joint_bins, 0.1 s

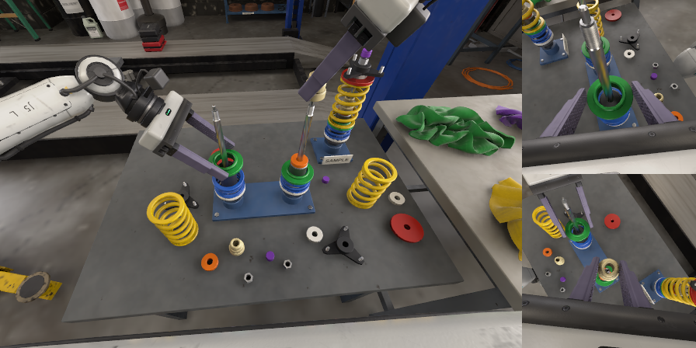R joints 84 40 -49 106 -90 99 12, 484 -117 1088, 30 38 -88, 79 -61 0, 36. L joints 75 44 -76 92 -64 67 -58, 476 59 919, -9 -70 -71, -99 13 -1, 83. Torso joints 319. Base. Head -3 52. Camera 145 -4 1281, 61 -4 -79, -6 -100 0

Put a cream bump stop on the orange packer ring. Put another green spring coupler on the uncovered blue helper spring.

125 129 127 130 126 125 127 34 126 128 128 127 127 127 126 147 128 128 128 128 128 128
